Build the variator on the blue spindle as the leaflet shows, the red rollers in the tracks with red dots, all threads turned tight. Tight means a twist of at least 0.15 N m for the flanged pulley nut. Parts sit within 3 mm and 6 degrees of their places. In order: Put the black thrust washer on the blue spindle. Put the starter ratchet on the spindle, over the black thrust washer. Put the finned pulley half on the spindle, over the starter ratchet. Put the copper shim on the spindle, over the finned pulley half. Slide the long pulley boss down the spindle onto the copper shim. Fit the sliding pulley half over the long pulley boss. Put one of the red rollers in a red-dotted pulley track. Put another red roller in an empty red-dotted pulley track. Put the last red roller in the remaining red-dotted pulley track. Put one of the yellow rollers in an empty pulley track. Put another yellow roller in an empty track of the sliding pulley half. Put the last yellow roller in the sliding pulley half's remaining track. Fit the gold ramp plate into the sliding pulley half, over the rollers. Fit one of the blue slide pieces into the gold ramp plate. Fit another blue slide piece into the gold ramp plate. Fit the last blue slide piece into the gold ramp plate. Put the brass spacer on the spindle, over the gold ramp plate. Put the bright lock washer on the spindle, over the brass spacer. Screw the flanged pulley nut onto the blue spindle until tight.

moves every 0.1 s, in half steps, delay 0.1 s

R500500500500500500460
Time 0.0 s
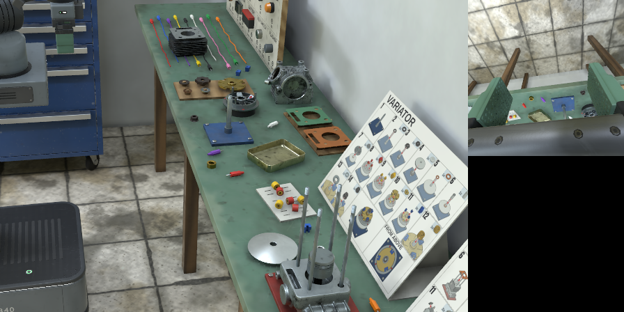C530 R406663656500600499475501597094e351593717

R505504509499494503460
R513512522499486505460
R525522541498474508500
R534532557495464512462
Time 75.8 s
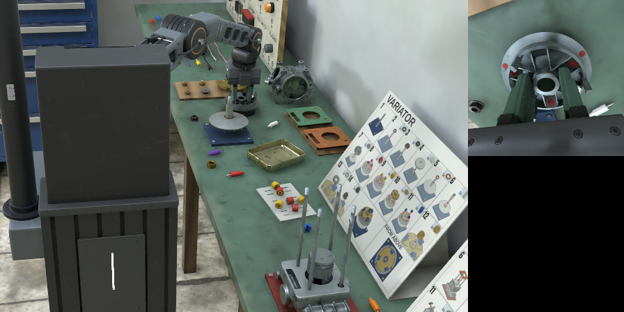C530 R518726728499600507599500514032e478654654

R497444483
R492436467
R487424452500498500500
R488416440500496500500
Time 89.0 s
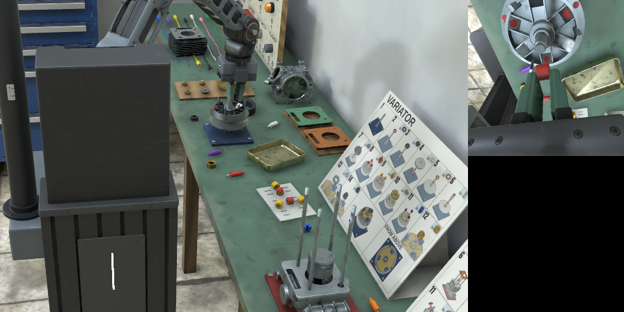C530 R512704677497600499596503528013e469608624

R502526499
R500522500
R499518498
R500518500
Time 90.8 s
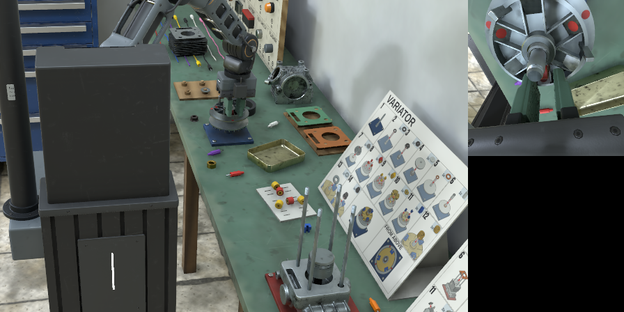C530 R512715677497600499596503528023e472612627

hold
hold
hold
hold
R501478502
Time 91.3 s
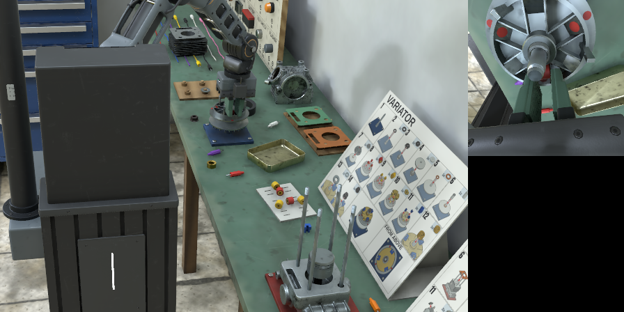C530 R512715677497600499596503528016e472612627

R503456498
R508450486500492500500
R517460469500482500505
R529488443500466500500
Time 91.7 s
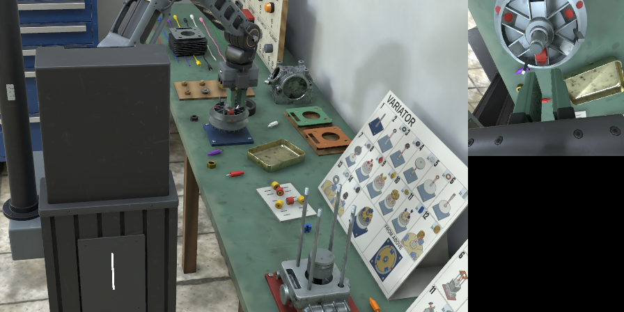C530 R513706675497600499594503533016e470609624

R541514420500454500500
R548526409500448500500
R549528406502444499500
R547528407502444499500
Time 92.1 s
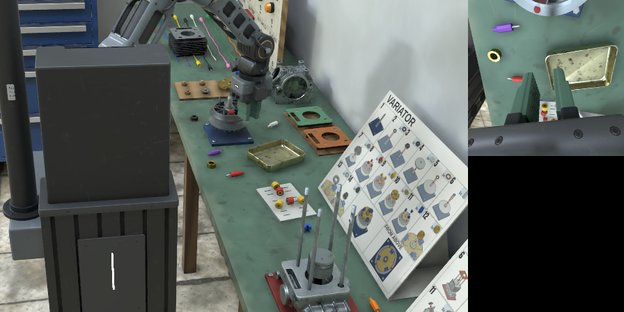C530 R523709657498600499577503564021e473607617

R547528407501446497500
R549530406501446497500
R549528406500444500500
R547528407500444500500
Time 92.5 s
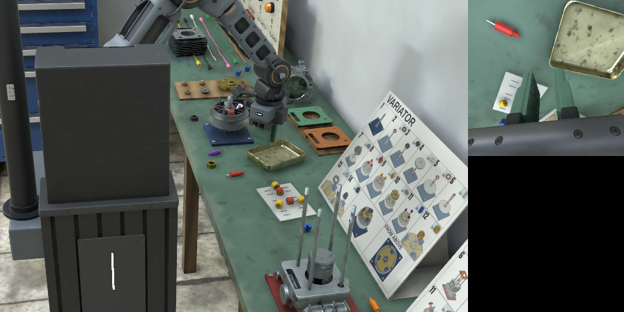C530 R534716636499600499544501590021e480607610

R546528410502446499500
R542526419502452499500
R538522431502458499500
R528516449500468500500
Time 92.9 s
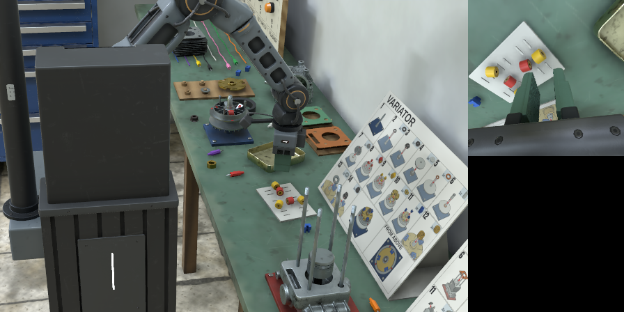C530 R544721618500600500507500600021e487610602

R517510466499480498500
R509504483499490498500
hold
hold
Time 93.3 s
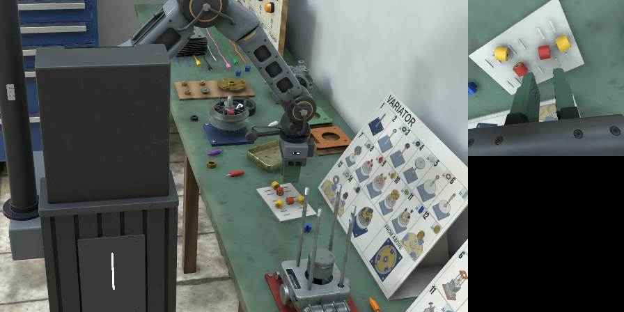C530 R547723611500600500493500600021e491612599

hold
hold
R498516501
R498530501500502500500
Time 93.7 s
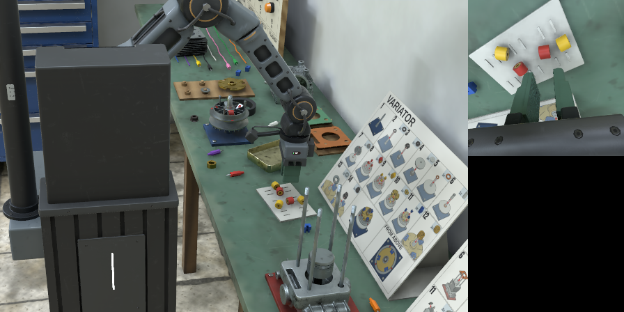C530 R547724611500600500493500600021e491612599

R500532500
R499528498500502500500
R499524498
R498520501
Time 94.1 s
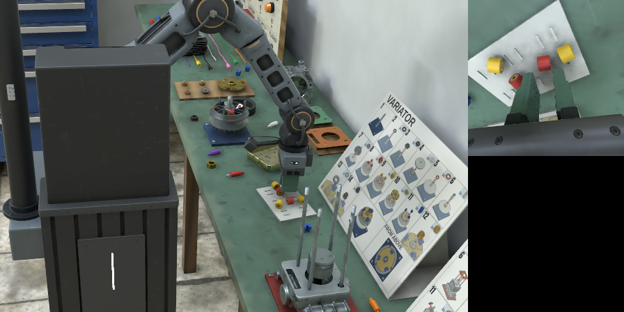C530 R547731611500600500495500600021e494616599

R500510500
R500502500
hold
R500500500500500500479
hold
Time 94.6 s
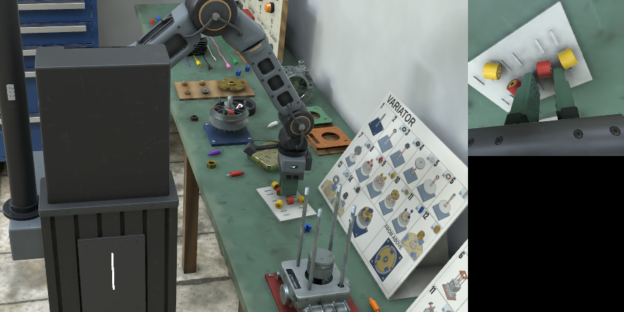C530 R547732611500600500495500600021e496617600

hold
hold
hold
hold
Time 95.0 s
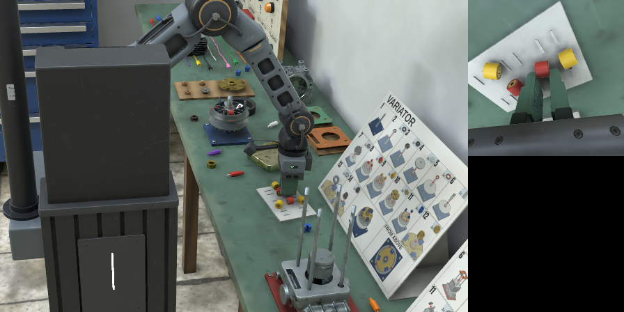C530 R547733611500600500495500600013e496617600

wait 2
R500480500
R499464503
R499462503500498500500
R499468503500496500500
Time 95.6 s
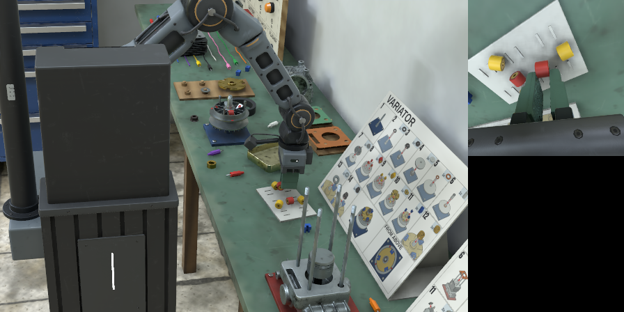C530 R547727611500600500495500600013e493615599

R499460505500494500500
R497446511498494501500
R496430528498490501500
R492424549500484500500
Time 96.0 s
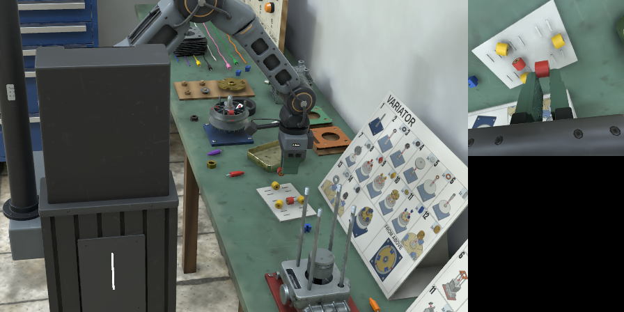C530 R546717613500600499490501599013e488610599

R487436573500480500500
R486454590498480501500
R486476601498480501500
R485492604500480500500
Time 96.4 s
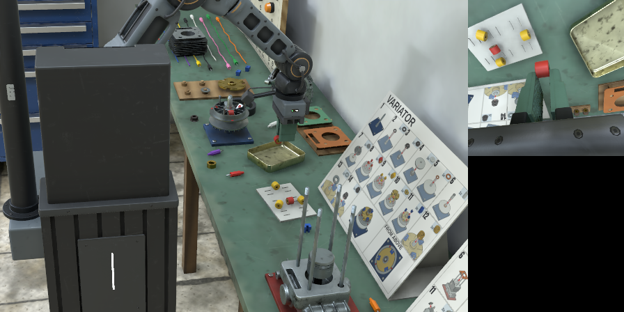C530 R543704631501600498475502597013e480606603

R483500605500480500500
R483502605500480500500
R483502605500480500500
R482500606502480499500
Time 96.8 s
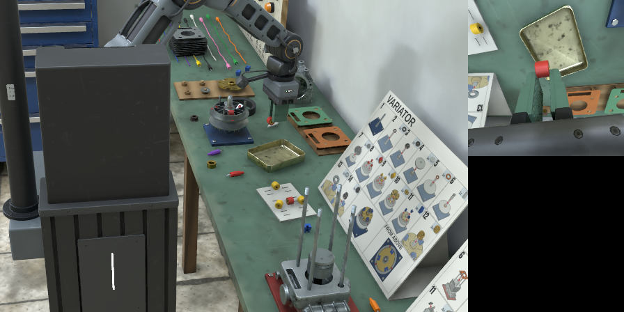C530 R539704654501600497461503592013e480609614

R475500603502478499500
R467502601500476500500
R457502596500476500500
R448502589500474500500
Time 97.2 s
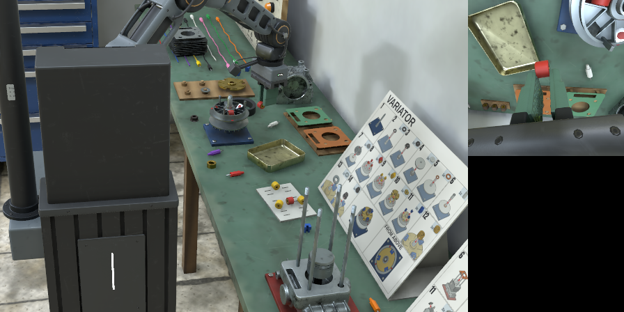C530 R532704677502600497445503584013e479614625

R444500578500474500500
R443500564500476500500
R453500546500482500500
R468500528500488500500
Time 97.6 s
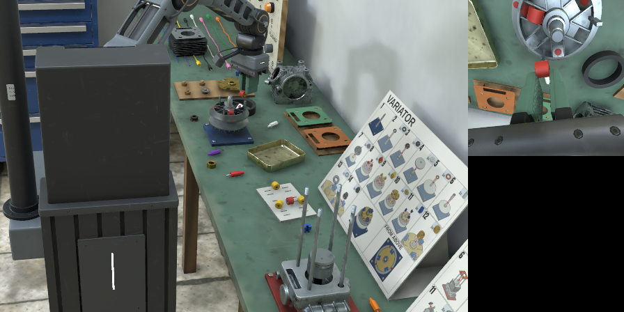C530 R520704693502600497431504572013e475617633

R485500514500494500500
hold
hold
R501510497500504500500
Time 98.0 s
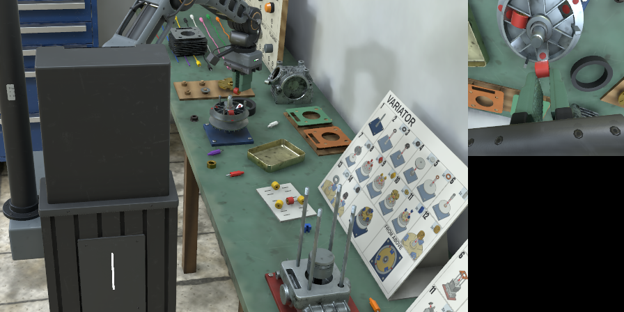C530 R517704695503600497428504569013e473618635

R501522495500510500500
R501524495500512500500
R501520495500510500500
R502518496
